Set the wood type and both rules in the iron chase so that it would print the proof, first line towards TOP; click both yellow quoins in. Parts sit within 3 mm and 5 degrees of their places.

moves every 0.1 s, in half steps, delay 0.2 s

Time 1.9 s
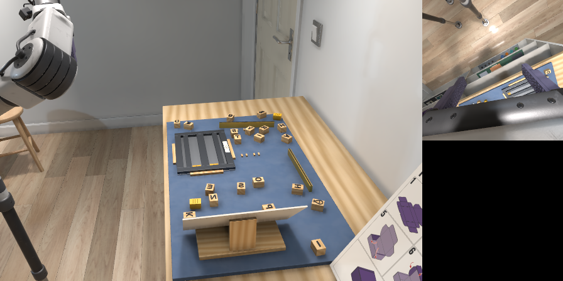C530 R399588498501600500518500598110e425559418

B536530501
B541534501
B545537500
B547539500
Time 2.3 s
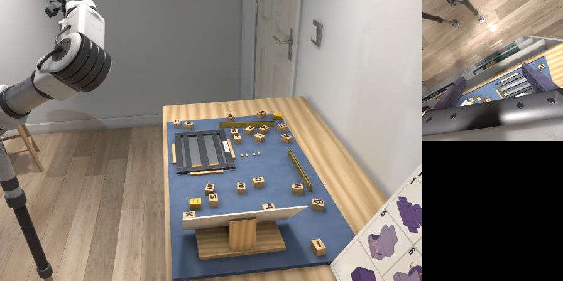C530 R416588509501600500518500598110e442559428

B548540501
B547540501
B545538500
B542535500
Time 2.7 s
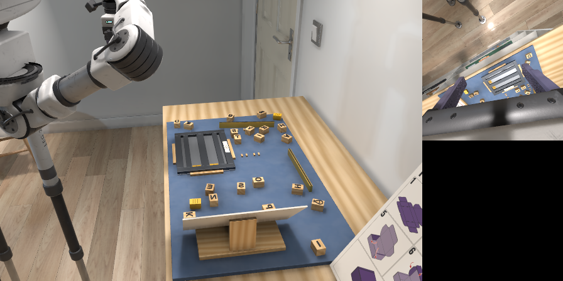C530 R440588523500600500518500598110e466559442

B537531501
B531526501
B525520500
B517514500
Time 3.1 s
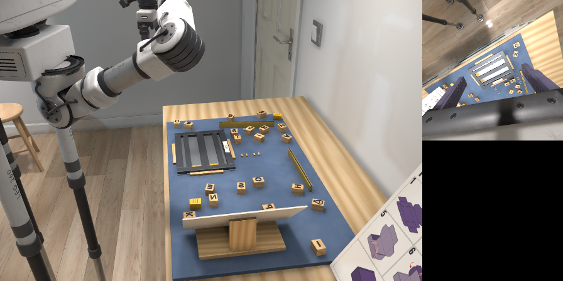C530 R459588534500600500518500598110e485559453

B509507500
hold
hold
hold
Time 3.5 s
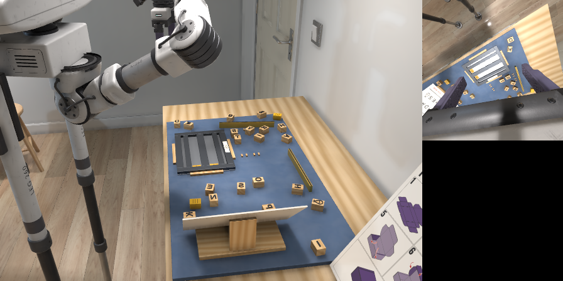C530 R464588537500600500518500598110e490559456

hold
hold
R509510501500502500482
R524524502500506500464
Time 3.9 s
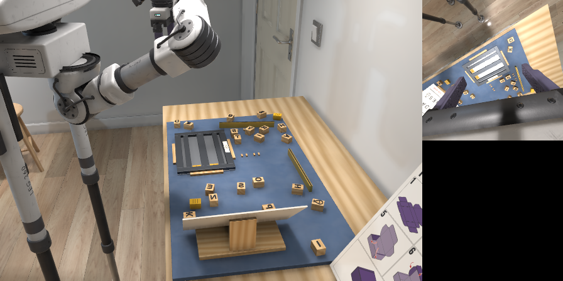C530 R464588537500600500518500598110e490559456

R554554507500512500500
R584584513500518500460
R606604514500522500464
R616614514500524500466
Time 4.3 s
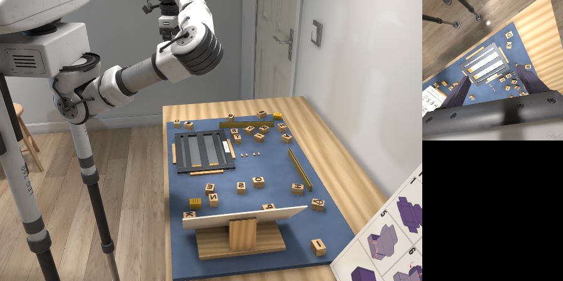C530 R475599538500600500526500597077e493565454

R619618515502524499500
R620620517502526499500
R622620516500526500500
R622620516499524498500
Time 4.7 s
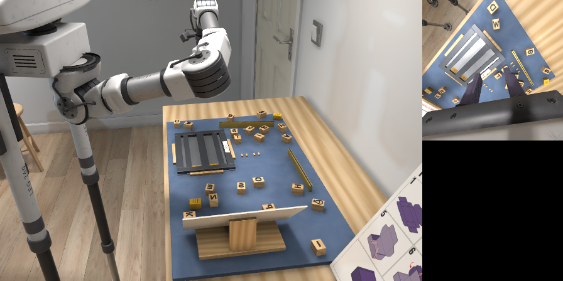C530 R500625541500600500543500590043e497579452

R615614514501524497500
R601604513501522497500
R573578511501516497500
R543550507501508497500
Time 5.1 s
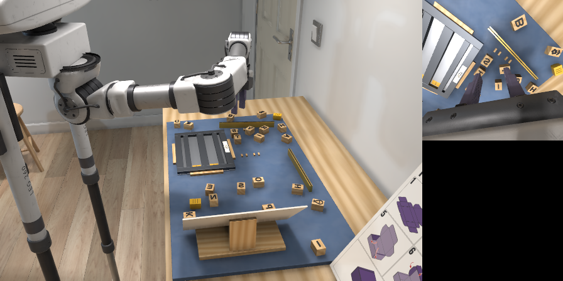C530 R525649544499600499558501581043e501592458

R520524503501504497500
R506510500
hold
hold
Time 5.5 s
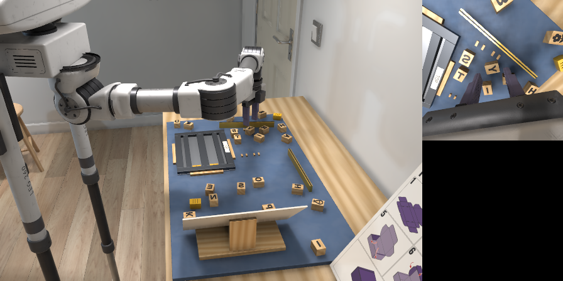C530 R530657545501600500561500579043e501595460

hold
R500518500
R502536499
R502536499500498500500
R502524499
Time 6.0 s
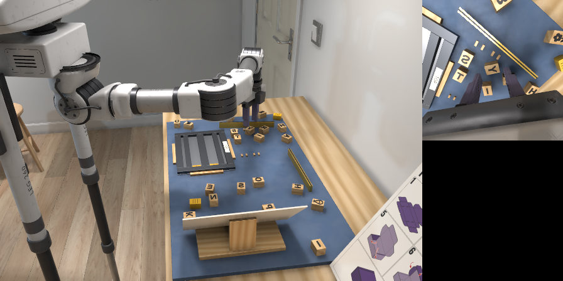C530 R530659545501600500561500579043e501597460

R500514500
R500510500
hold
hold
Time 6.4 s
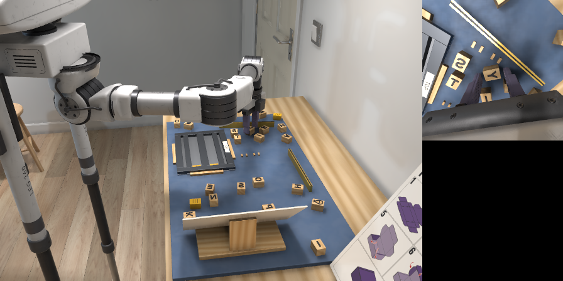C530 R531664545501600500561499579043e501599460

R500500500500500500481
hold
hold
hold
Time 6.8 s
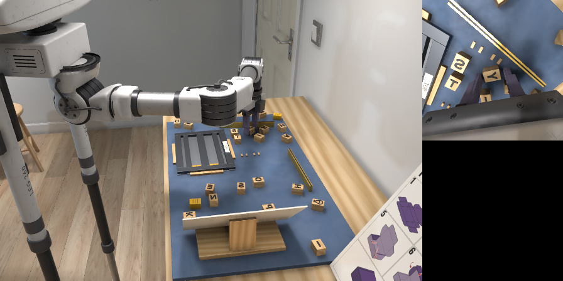C530 R531664544501600500561499579041e501599460

hold
hold
R500500500500500500493
R500500500500500500504
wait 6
R500488500
R497476499
R493464498498504501500
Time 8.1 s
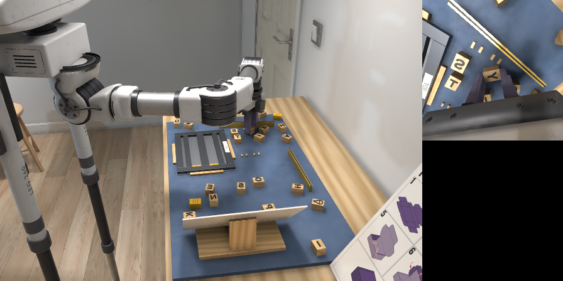C530 R531664544501600500561500579029e501599460

R481458496498512501500
R454460492500528500500
R425470483500546500500
R404484478500558500500
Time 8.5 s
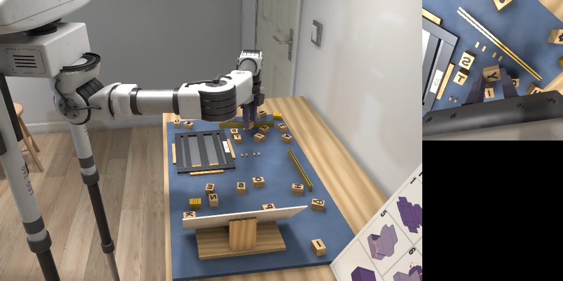C530 R528656544501600499566500575029e501594457

R393496476501566502500
R393504476501566502500e489496466
R402506479499558503500e492496473
R430510486499542503500e496498489
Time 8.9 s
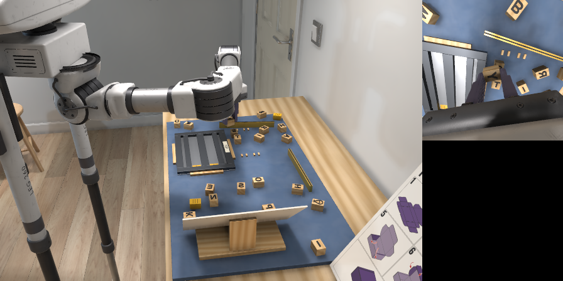C530 R506653539501600500592499539029e498591449

R460514491498524501500e499504492
R483514496500512500500
R496510500
R500504500
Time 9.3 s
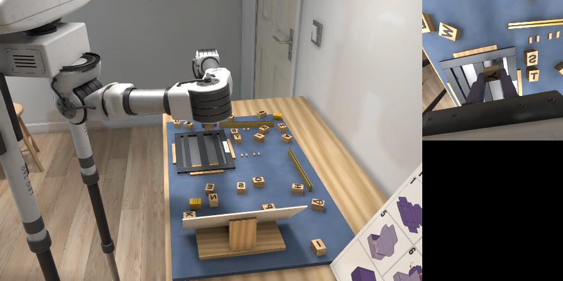C530 R493656537501600500599499513029e498591447

hold
hold
R501502502
R501506502
R500510500
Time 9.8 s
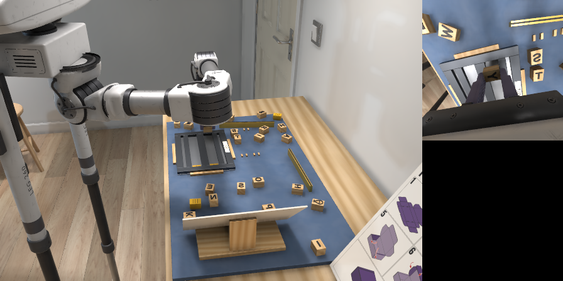C530 R493657537501600500599499512029e498591447

R500512500500498500500
R501512502
R499512503
R499510503
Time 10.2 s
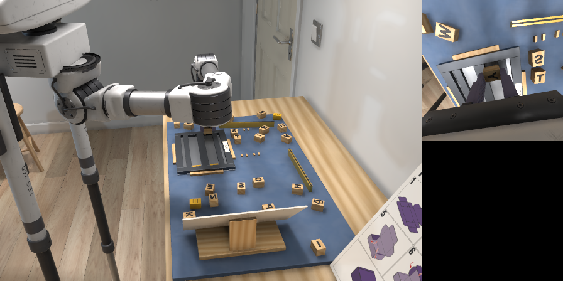C530 R493659537501600500599499513029e498593448

R501510502
R501510502
R499510503
R499508503
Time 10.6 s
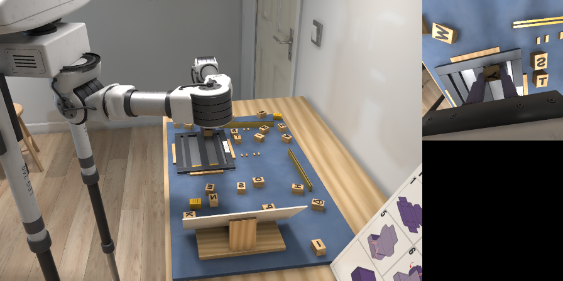C530 R493662537501600500599499513029e498594448

R501506502
R501506502
R501506502
R499504503500500500510
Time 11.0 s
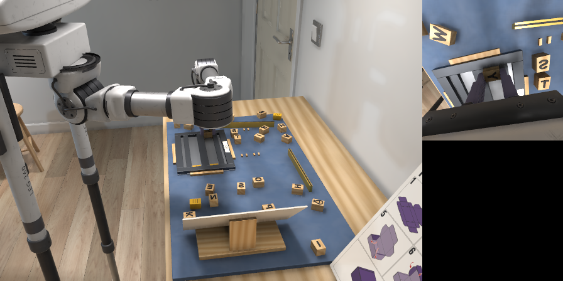C530 R493663538501600500599499513029e498594449

R499502503500500500508
hold
hold
hold
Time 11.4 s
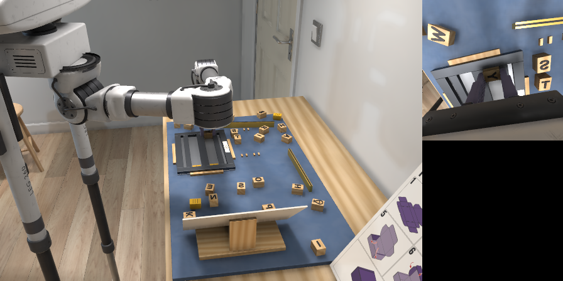C530 R493664538501600499599499512031e499595449

hold
hold
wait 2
R500490500
R502480499
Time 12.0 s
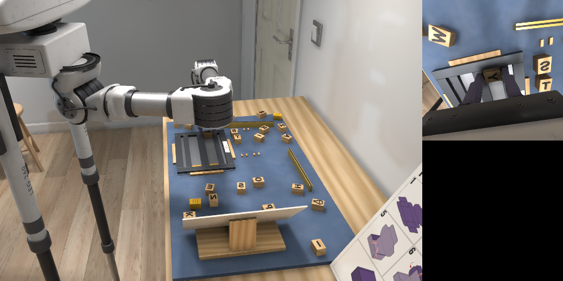C530 R493664538501600500599499513037e499595449

R507470497500504500500
R520466497500508500506
R549470494500518500500
R577478490501530502500
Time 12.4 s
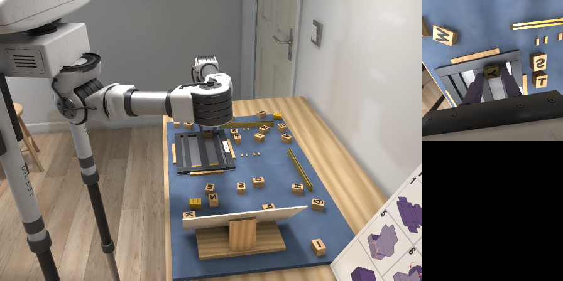C530 R494659538501600500599499510037e498592448

R602488487500542500500
R617496486500548500500
R622500484500548500500
R622502484500548500500
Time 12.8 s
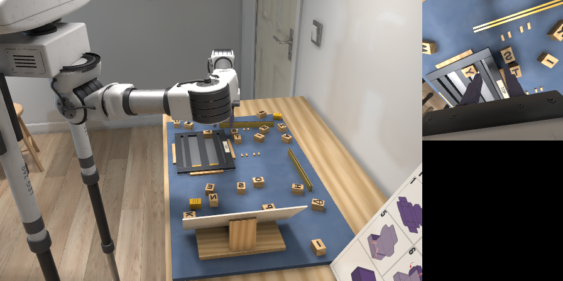C530 R513655535500600500599500485043e497590447

R620502484499548498500
R620502484499548498500
R615506487501544497500
R603510489501540497500
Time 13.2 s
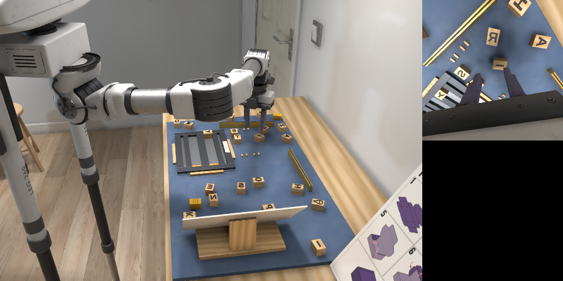C530 R539655531500600500587500451043e499591453

R574514491499530498500
R542516497500518500500
R517516500
R506512500
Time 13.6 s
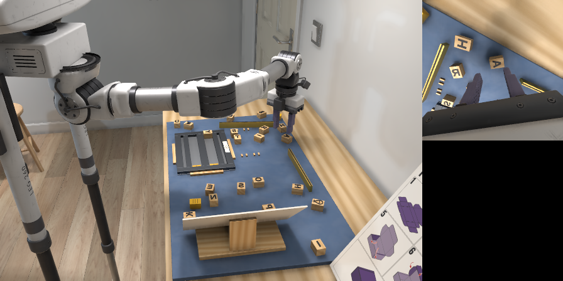C530 R558657529500600500571500430043e501594460

R500506500499500498500
hold
R500500500
hold
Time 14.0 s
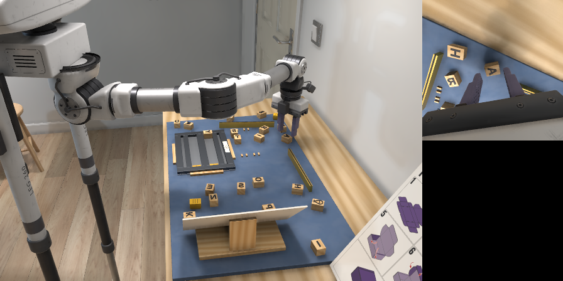C530 R559659529500600500570500428043e501595460

hold
R500508500
R502518499
R502522499
R500520500
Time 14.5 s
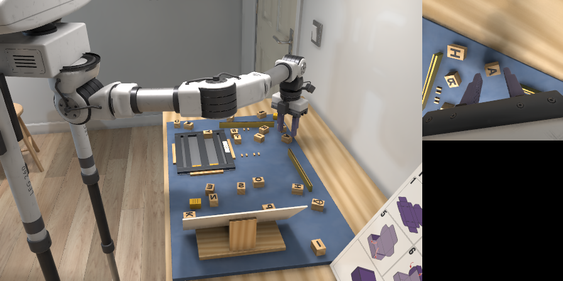C530 R560660529500600500570500429043e501596461

R500516500
R500510500
hold
hold
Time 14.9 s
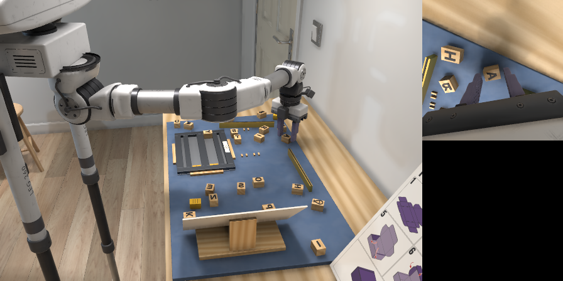C530 R560664529500600500570500429043e502597461

R500500500500502500481
hold
hold
hold
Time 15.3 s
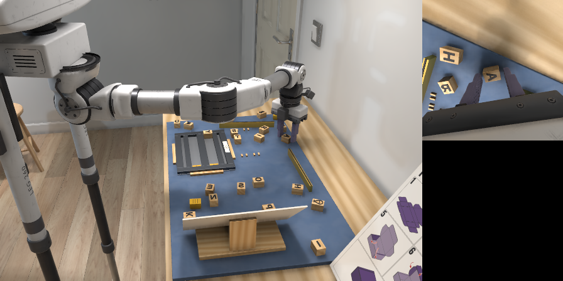C530 R560664529500600500569500428043e502597461

hold
hold
hold
R500500500500498500493
R500500500500498500504
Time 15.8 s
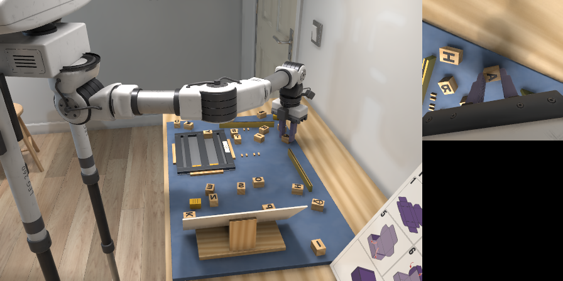C530 R560664529500600500569500428029e502597461

hold
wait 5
R500488500
R498476501
R491464499500498500500
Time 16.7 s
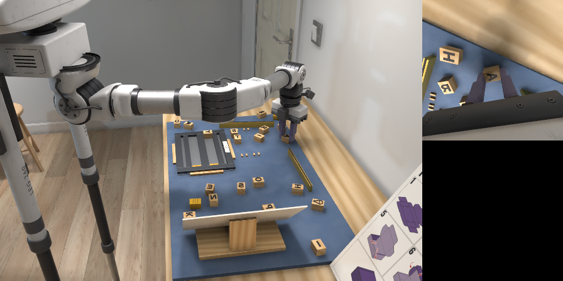C530 R560664529500600500570500429029e502597461

R481460501500492500500
R453464501500480500500
R422472502500468500500e486484452
R398484502500460500500e484490446
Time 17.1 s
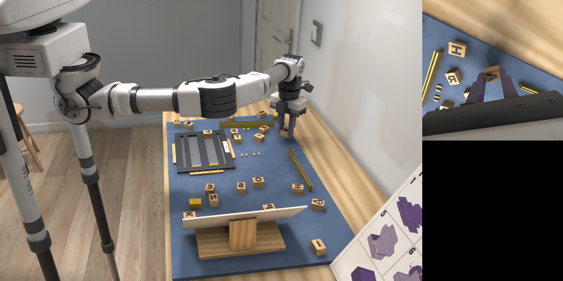C530 R557656529501600500573500432029e501592457

R384494503500454500500e486498452
R380500505501452502500e486498458
R378502505499452503500
R377502504499452503500
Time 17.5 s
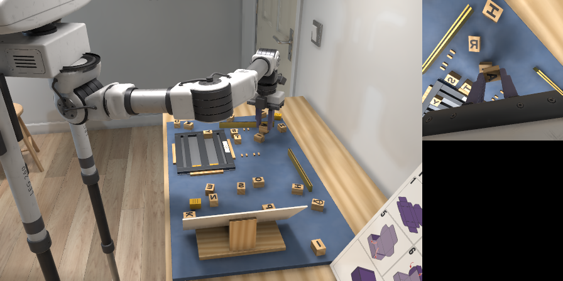C530 R534653530501600500591499458029e497591446

R379500503500452500500
R386506505501454502500
R397512505499458503500
R426520502499470503500
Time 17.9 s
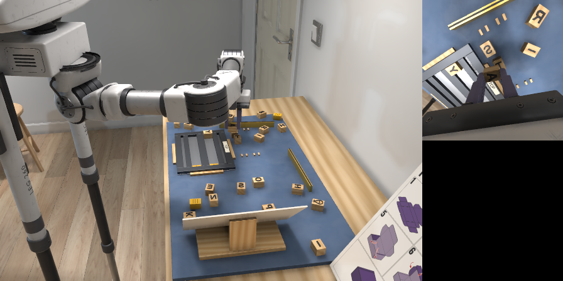C530 R508654531501600500600499493029e495590441

R458524501501482502500
R482522503
R496516501500498500500
R500508500
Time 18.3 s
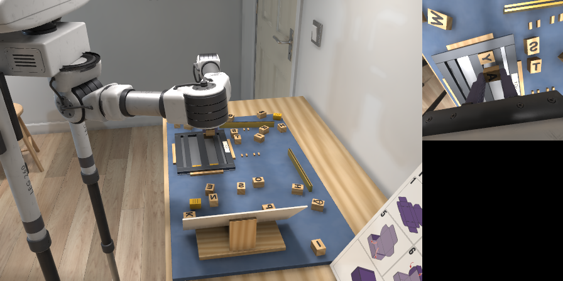C530 R494658531500600500599500512029e496592442

hold
R500500500
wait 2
R500502500
R499506503
R500508504
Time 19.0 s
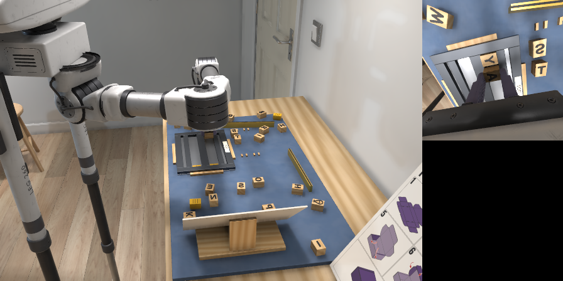C530 R494659531500600500599500513029e496592442

R499510503
R499510503
R499510503
R501508504
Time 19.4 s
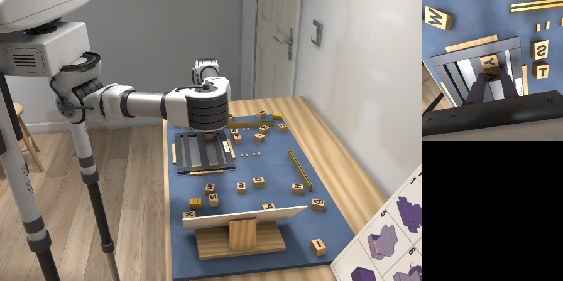C530 R494661532500600500599500513029e496593443

R501506502
R500504500
R500504500500500500510
R500504500500500500508
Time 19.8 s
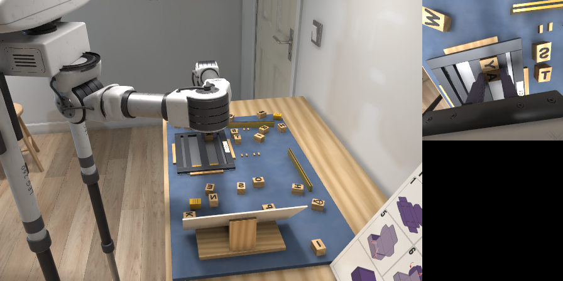C530 R494663532500600500599500513029e496594443

hold
hold
hold
hold
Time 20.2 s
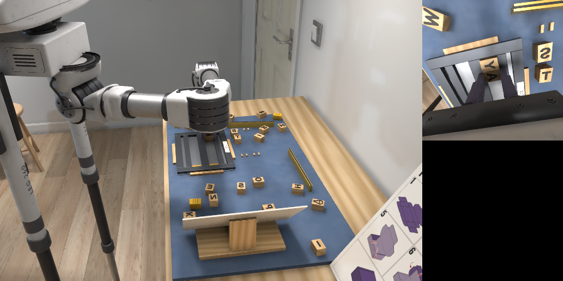C530 R494664532500600500599500513038e496594443

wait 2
R500490500
R499480503
R495470504500494500500
R489466511500484500506
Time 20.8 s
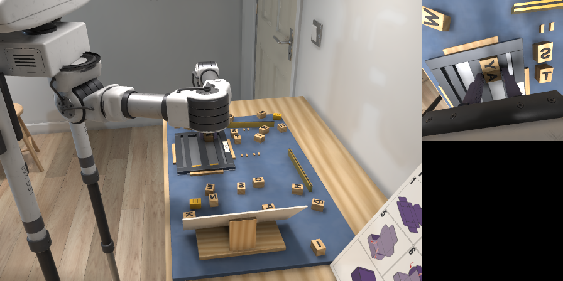C530 R494662532500600500599500513037e496593443

R474468527500460500500
R457476544500436500500e517500549
R445488557500416500500
R438498562500406500500
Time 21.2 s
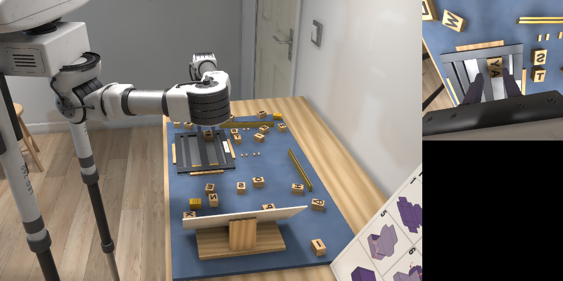C530 R489655537500600500594500534037e498591449

R435500565500402500500
R435500565500402500500
R439504564500406500500
R447508557500416500500
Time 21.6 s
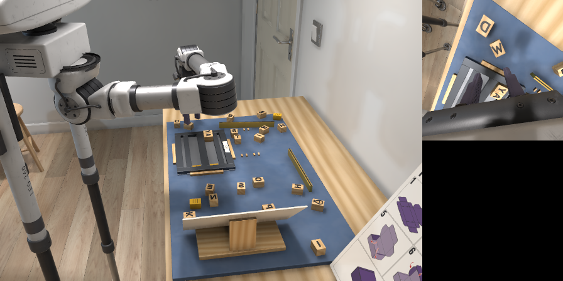C530 R476655551501600500549500587043e502592467

R462514540501440502500
R478516521501466502500
R490514508502486499500
R497510503502496499500
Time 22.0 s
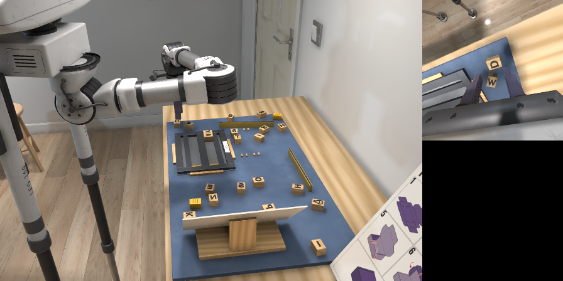C530 R466657561500600500497500600043e503594480

hold
hold
R502500499
hold
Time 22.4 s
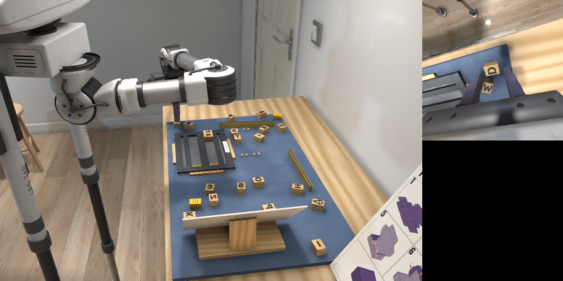C530 R465658562501600500493500600043e503594481

R500502500
R500510500
R501520497
R501522497
R500520500
R500516500
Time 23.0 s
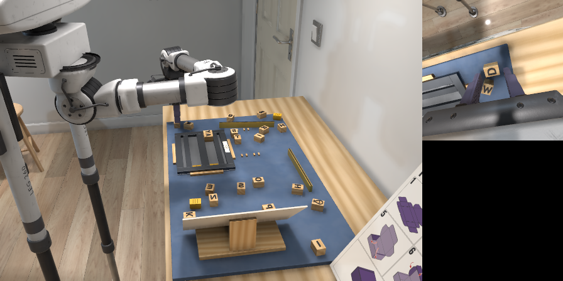C530 R465661562501600500493500600043e503596480

R500510500
hold
hold
R500500500500500500481
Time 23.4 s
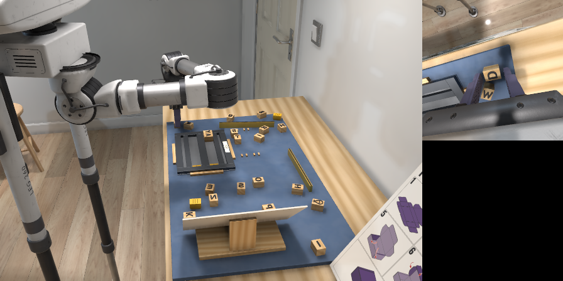C530 R465664562501600500493500600043e503597480

hold
hold
hold
hold
hold
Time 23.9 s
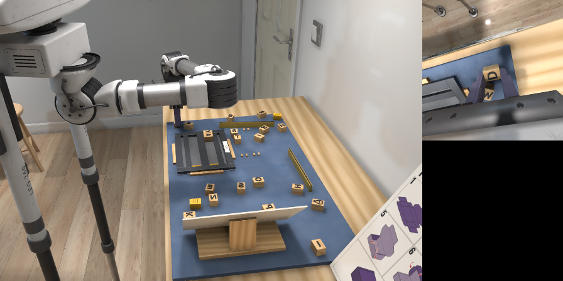C530 R465664562501600500493500600029e503597480

R500500500500500500493
R500500500500500500504
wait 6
R500488500
R502476499
R504464494498504501500
R510458488498516501500
R526462467500540500500
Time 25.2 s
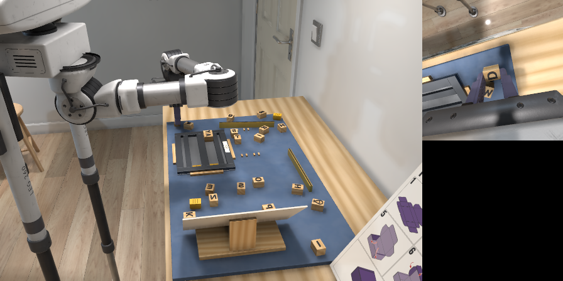C530 R465661561501600500493500600029e503595480

R543472445500564500500e496488427
R557486429500584500500e492496405
R565496422500596500500
R568500419500600500500
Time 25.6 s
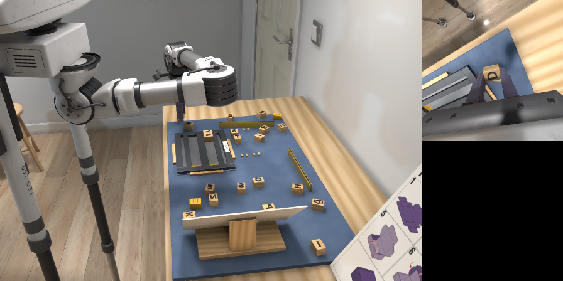C530 R473653553500600500530500595029e502592465

R566500420500598500500
R561506424500592500500
R556514432500584500500
R541520450497560499500
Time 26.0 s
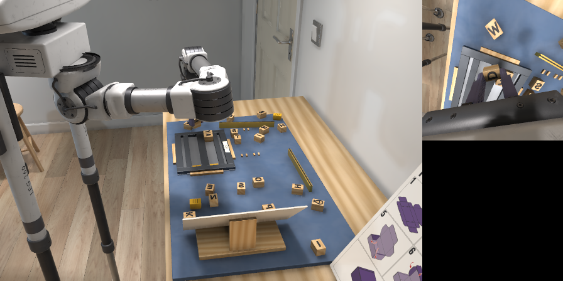C530 R487653535500600501587499550029e496590443

R524522472497534499500
R509520490500516500500
R503516497
hold
